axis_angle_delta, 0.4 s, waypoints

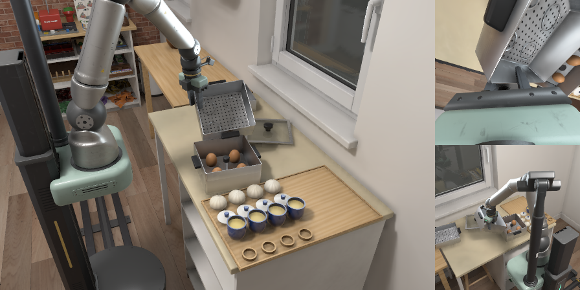R 433 136 198, 8 3 -100, 41 -91 1, 35. Base. Camera 51 -1066 837, 30 78 -55, 93 -37 -1

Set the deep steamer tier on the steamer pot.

position: 0.0 -2.3 -3.1; rotation: -0.12 0.47 -0.87 9.9; gripper: 0.0
base: 0.0 0.0 0.0
